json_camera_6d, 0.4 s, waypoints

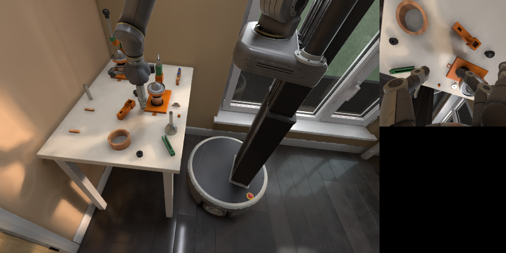R -211 -128 780, -10 62 78, -30 -77 57, 63, tips 0 -44 176, 30 124 157, 0 42 178, -30 124 157. Base. Camera 1426, 8 -67 -74
{"arm": {"position": [-0.211, -0.128, 0.780], "rotation": [-0.950, 0.179, -0.257, -0.298, -0.766, 0.569], "gripper": 0.063, "thumb": [0.000, -0.044, 0.176], "index": [0.030, 0.124, 0.157], "middle": [0.000, 0.042, 0.178], "ring": [-0.030, 0.124, 0.157]}, "base": [0.000, 0.000, 0.000]}

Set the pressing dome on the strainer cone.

{"arm": {"position": [-0.211, -0.129, 0.779], "rotation": [-0.949, 0.179, -0.258, -0.299, -0.766, 0.569], "gripper": 0.064, "thumb": [0.000, -0.044, 0.176], "index": [0.030, 0.125, 0.157], "middle": [0.000, 0.042, 0.178], "ring": [-0.030, 0.125, 0.157]}, "base": [-0.059, 0.000, 0.000]}
